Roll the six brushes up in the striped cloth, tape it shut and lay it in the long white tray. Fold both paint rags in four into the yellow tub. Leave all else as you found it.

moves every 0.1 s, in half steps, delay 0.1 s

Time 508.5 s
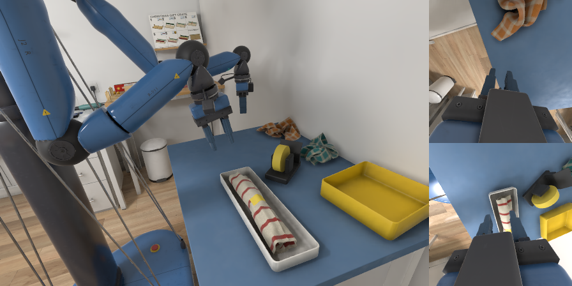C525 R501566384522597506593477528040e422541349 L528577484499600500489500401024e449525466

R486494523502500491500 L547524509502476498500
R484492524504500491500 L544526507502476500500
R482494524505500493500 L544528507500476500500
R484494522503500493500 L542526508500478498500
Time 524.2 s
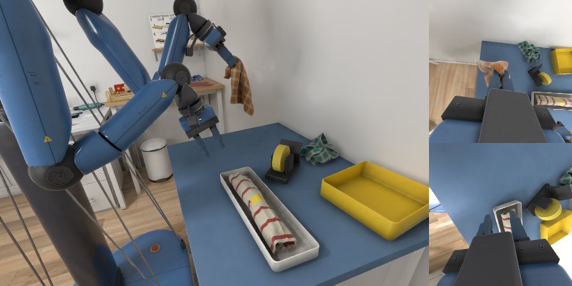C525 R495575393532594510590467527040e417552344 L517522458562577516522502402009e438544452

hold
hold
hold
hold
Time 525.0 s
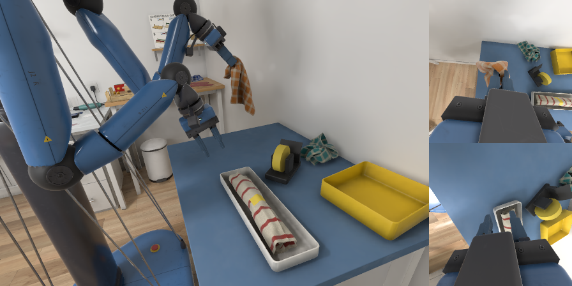C525 R495575393532594510590467527040e417552344 L517522458562577516522502402009e438544452

hold
hold
hold
hold
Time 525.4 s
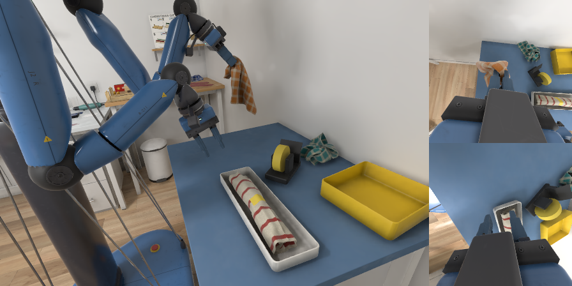C525 R495575393532594510590467527040e417552344 L517522458562577516522502402009e438544452

hold
hold
hold
hold
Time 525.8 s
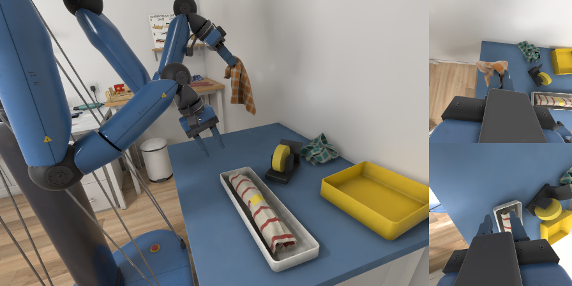C525 R495575393532594510590467527040e417552344 L517522458562577516522502402009e438544452

hold
hold
hold
hold
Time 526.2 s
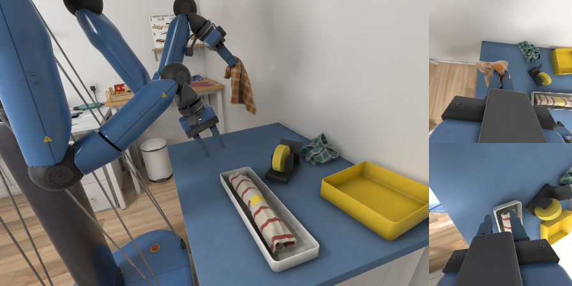C525 R495575393532594510590467527040e417552344 L517522458562577516522502402009e438544452

hold
hold
hold
hold
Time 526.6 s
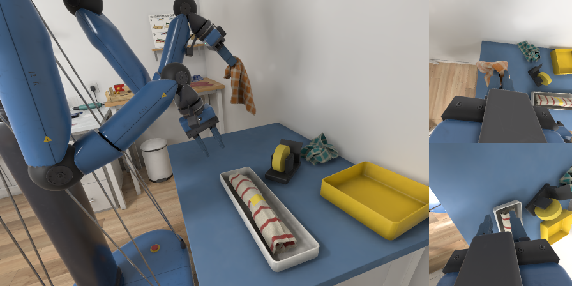C525 R495575393532594510590467527040e417552344 L517522458562577516522502402009e438544452

hold
hold
hold
hold
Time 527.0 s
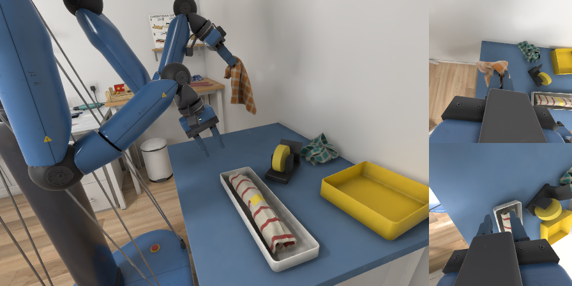C525 R495575393532594510590467527040e417552344 L517522458562577516522502402009e438544452

hold
hold
R502498510512502500500
R504494518525506501500
R504492520529506504500
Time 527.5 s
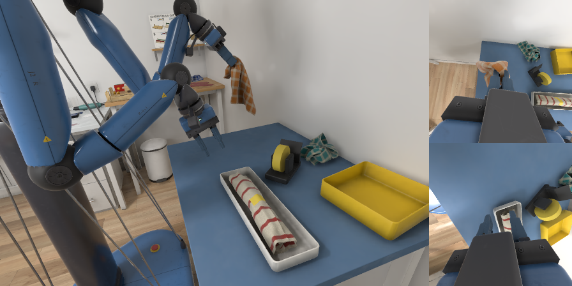C525 R495575394532594513591466525040e416552344 L517522459562577516522502402009e438544452

R504492520529506504500
R504494520529508502500
R502494520529508502500
R504492520529506502500
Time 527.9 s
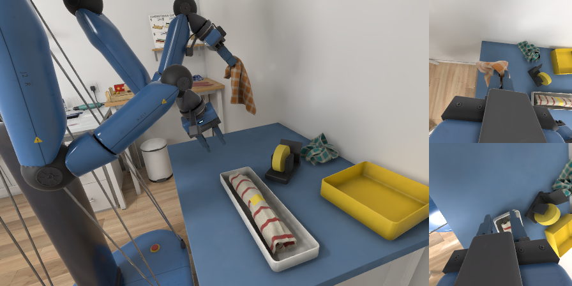C525 R496574398531590532593464512040e413551344 L517522458562577516522502402009e438544452

R504492520527506503500
R504492520527506505500
R504492520529506504500
R506490519529508502500
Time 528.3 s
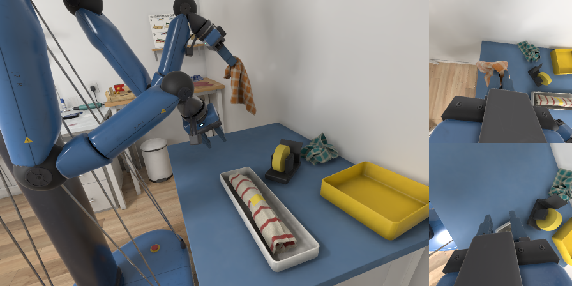C525 R497572403530582549594466499040e410551344 L517522458562577516522502402009e438544452

R506490519529508502500
R504492520529506502500
R504492518529506502497
R506490517527508505500
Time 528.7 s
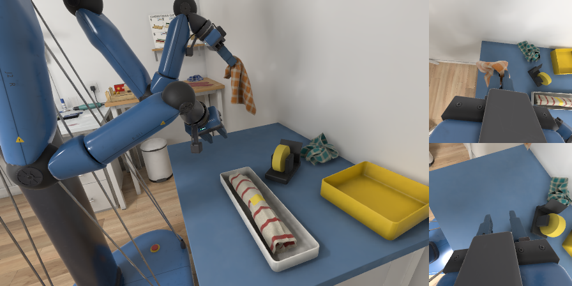C525 R498570407532570564594469487040e407550344 L517522458562577516522502402009e438544452

R506490517527508505500
R504490518529506502500
R504490518529506502500
R506488517529506502500
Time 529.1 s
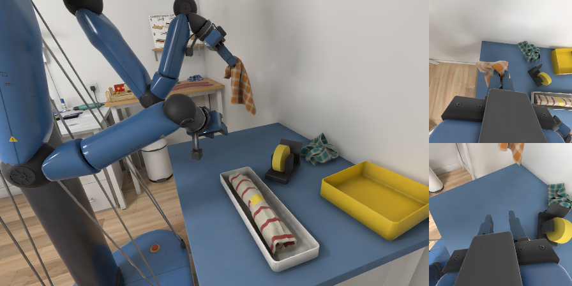C525 R499568411534555576594476475037e404549344 L517522458562577516522502402009e438544452

R506488517529506502500
R506490517527508503500
R505490515527508505500
R503488516529506504500
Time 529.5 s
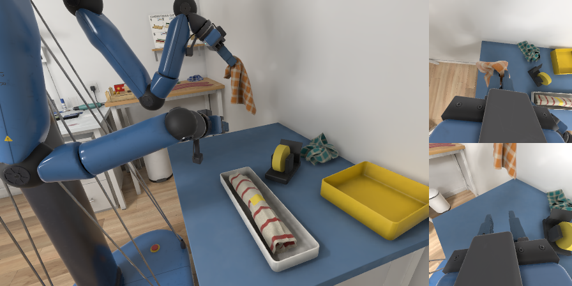C525 R501566415537538585593485466037e402549344 L517522458562577516522502402009e438544452

R505488515529506502500
R505488515529506502500
R505490513527506503500
R504494507516504501500
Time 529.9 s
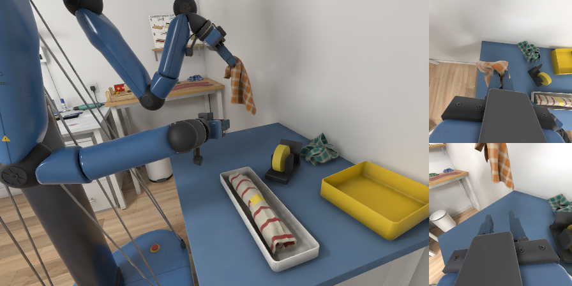C525 R502563419541519589591496459037e401549344 L517522458562577516522502402009e438544452

hold
hold
hold
R515504513502502500500
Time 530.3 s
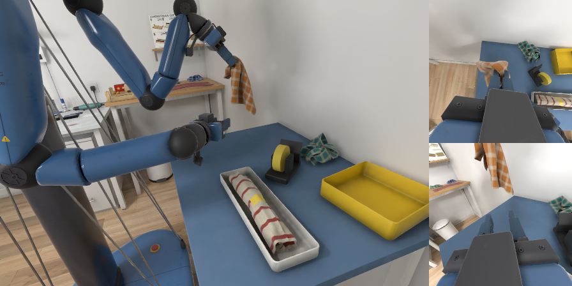C525 R502563420542513590591500458037e401549343 L517522458562577516522502402009e438544452

R530508529507502496497
R533510534509502496500
R535510534507504496500
R535510532507504494500
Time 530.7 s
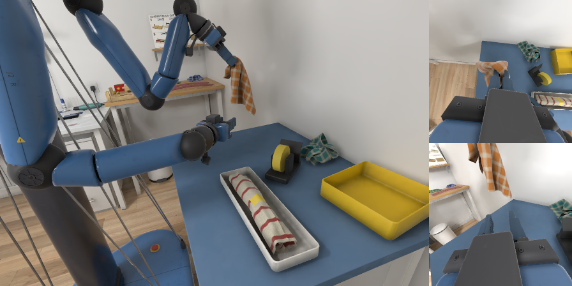C525 R508564426544507590590500456035e408550344 L517522458562577516522502402009e438544452

R533510532507502494500
R533508532509502496500
R533508532509502496500
R533510532507502496500
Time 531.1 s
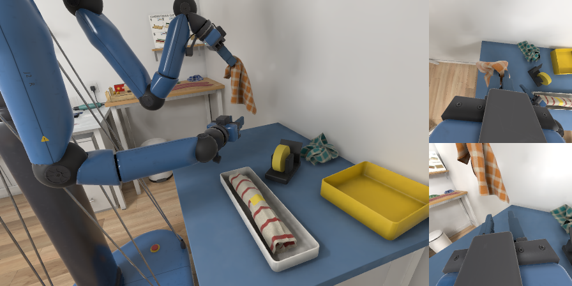C525 R516566433546500589589500454034e417552347 L517522458562577516522502402009e438544452

R533510532507502496500
R535510532507504496500
R535510532507504496497
R533508532509502494500
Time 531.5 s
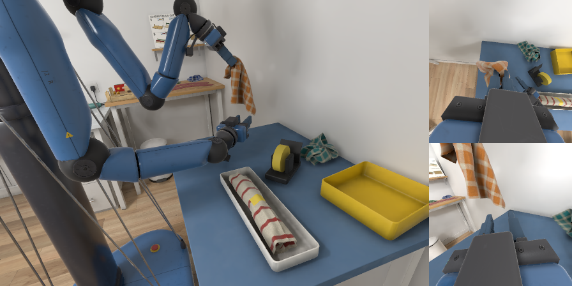C525 R524569440548493588588500452034e427552351 L517522458562577516522502402009e438544452

R531508530507502494500
R518506517504502497500
R505502505
hold
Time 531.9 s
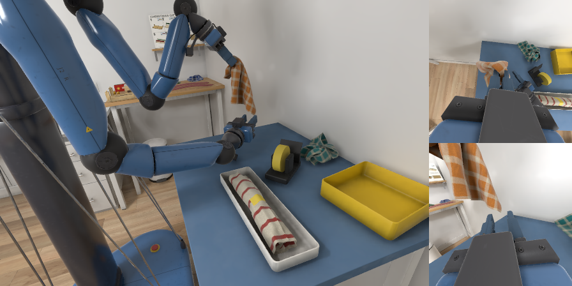C525 R529571445548487587587499451031e435552356 L517522459562577516522502402009e438544452

hold
hold
hold
hold
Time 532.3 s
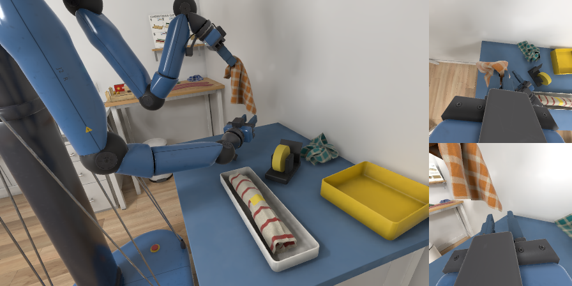C525 R529570445548488587587499451031e435552356 L517522458562577516522502402009e438544452

hold
hold
hold
hold
hold
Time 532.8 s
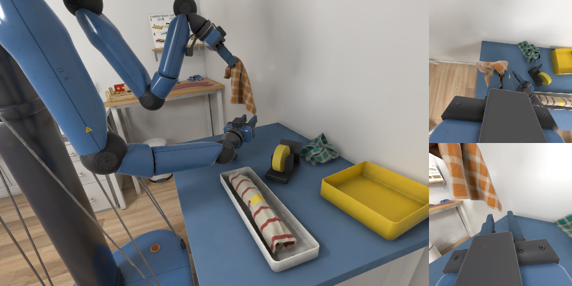C525 R529570445548488587587499451031e435552356 L517522458562577516522502402009e438544452

hold
hold
hold
hold
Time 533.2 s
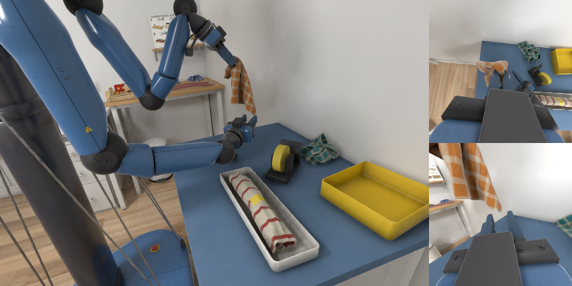C525 R529570445548488587587499451031e435552356 L517522458562577516522502402009e438544452

hold
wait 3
R507498513
R515496525
R516496527
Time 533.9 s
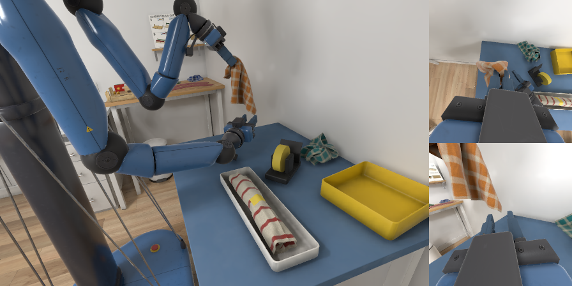C525 R530570447549488587587499451031e436552357 L517522458562577516522502402009e438544452

R515496525
R515496523
R513496522
R510496520
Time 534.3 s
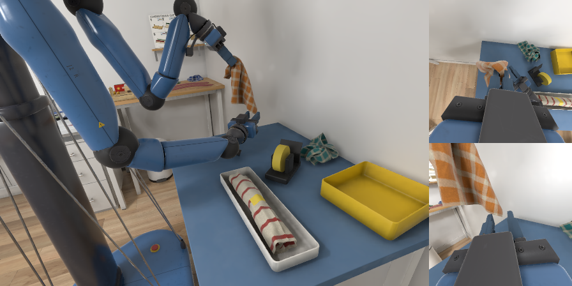C525 R533569453548487587587499451031e441551361 L517522459562577516522502402009e438544452

R510494520
R510496518
R509496516
R507494513
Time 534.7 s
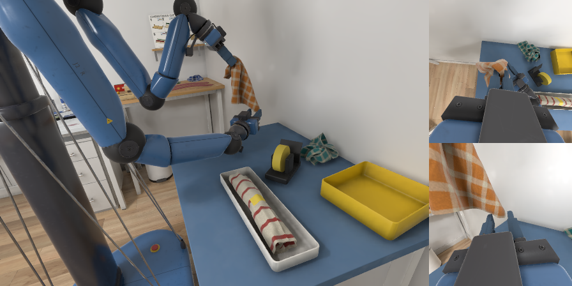C525 R536569457548487587587499451031e445550364 L517522458562577516522502402009e438544452

R504494507
R500494502
R498492500
hold
